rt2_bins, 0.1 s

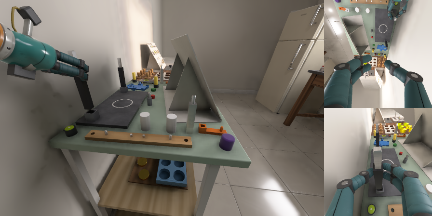R 591 96 170, 78 -37 -50, -42 -91 1, 15, tips 0 -16 145, 12 16 146, -12 16 146. L 576 -2 532, 38 -18 -91, 42 91 0, 28, tips 0 23 145, 12 -22 147, -12 -22 147. Base. Head -18 28. Camera 192 -28 241, 84 -27 -47, -31 -95 0

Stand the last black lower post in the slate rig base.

0 128 127 127 128 128 127 253 128 128 128 128 128 128 128 128 128 128 128 128 128 128 128 199 128 128 128 128 128 128 128 128 128 128 128 128 128 128
